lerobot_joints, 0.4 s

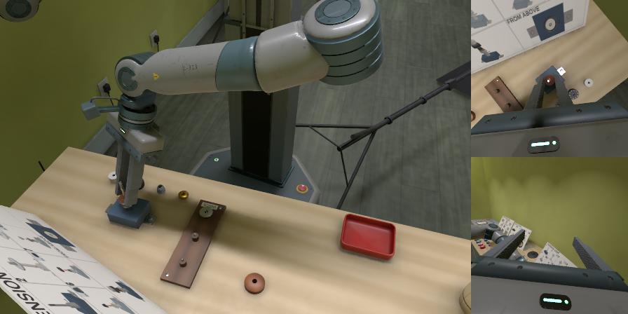R joints 49 35 4 144 -107 81 24, 520 -172 1388, 69 72 -7, 72 -69 0, 128. L joints 78 22 -104 102 56 -66 -112, 624 17 865, 32 -13 -94, -38 -93 0, 27. Torso joints 785. Camera 989 467 1463, -64 -34 -69, -45 89 -2
{"right_j1.pos": 49.4, "right_j2.pos": 35.3, "right_j3.pos": 4.3, "right_j4.pos": 144.2, "right_j5.pos": -107.4, "right_j6.pos": 81.3, "right_j7.pos": 24.1, "right_grip.pos": 100, "left_j1.pos": 78.3, "left_j2.pos": 21.6, "left_j3.pos": -104.2, "left_j4.pos": 101.6, "left_j5.pos": 55.6, "left_j6.pos": -65.5, "left_j7.pos": -112.0, "left_grip.pos": 21, "t1.pos": 785.3}

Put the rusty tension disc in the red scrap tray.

{"right_j1.pos": 49.4, "right_j2.pos": 35.3, "right_j3.pos": 4.3, "right_j4.pos": 144.2, "right_j5.pos": -107.4, "right_j6.pos": 81.3, "right_j7.pos": 24.1, "right_grip.pos": 100, "left_j1.pos": 79.8, "left_j2.pos": 22.0, "left_j3.pos": -103.5, "left_j4.pos": 102.9, "left_j5.pos": 57.2, "left_j6.pos": -66.7, "left_j7.pos": -112.1, "left_grip.pos": 13, "t1.pos": 785.3}
